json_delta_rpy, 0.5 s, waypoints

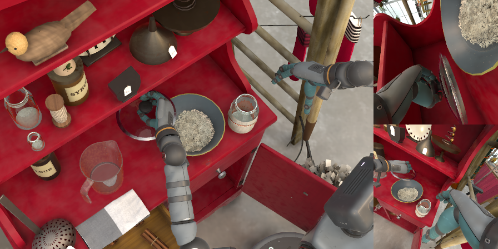R 386 -125 304, 4 23 -97, 100 -9 2, 96, tips 15 -12 123, 21 106 124, 4 107 126, -12 107 122, -28 105 102. L 693 134 157, 90 18 -40, -24 97 -8, 20, tips 16 -30 123, 21 -62 124, 3 -67 125, -12 -62 121, -28 -63 109. Camera 156 559 1446, 29 -33 -90, -71 -70 3

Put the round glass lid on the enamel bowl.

{"right": {"position": {"x": 0.1, "y": 0.0, "z": 0.0}, "thumb": {"thumb_x": 0.3, "thumb_y": -0.5, "thumb_z": -0.4}, "index": {"index_x": 0.0, "index_y": 0.7, "index_z": 0.1}, "middle": {"middle_x": 0.1, "middle_y": -0.2, "middle_z": 0.0}, "ring": {"ring_x": -0.5, "ring_y": 0.1, "ring_z": 0.1}, "little": {"little_x": 0.1, "little_y": 0.2, "little_z": 0.1}}, "left": {"position": {"x": -77.2, "y": -61.7, "z": -1.4}, "rotation": {"roll": -0.4, "pitch": 0.0, "yaw": -6.0}, "grip": 0.05, "thumb": {"thumb_x": -2.4, "thumb_y": -6.9, "thumb_z": -1.8}, "index": {"index_x": -0.4, "index_y": 2.7, "index_z": -0.8}, "middle": {"middle_x": 1.2, "middle_y": 8.2, "middle_z": -2.7}, "ring": {"ring_x": 0.0, "ring_y": 0.8, "ring_z": 0.0}, "little": {"little_x": 0.0, "little_y": 0.8, "little_z": 0.0}}}
